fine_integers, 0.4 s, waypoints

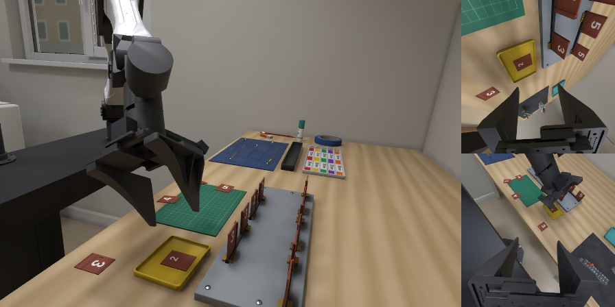R 224 -217 200, 52 48 -71, 71 -70 5, 75. L 444 -113 84, 38 -57 -73, 87 -5 49, 75. Camera 604 -447 278, -23 93 -28, 97 25 6
22371,-21743,20010,-24730,-10643,-10540,7500,44363,-11262,8370,18596,15011,-813,7500

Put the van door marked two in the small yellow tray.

22370,-21745,20014,-24733,-10639,-10542,7500,41540,-7997,12550,18640,15000,-808,7500
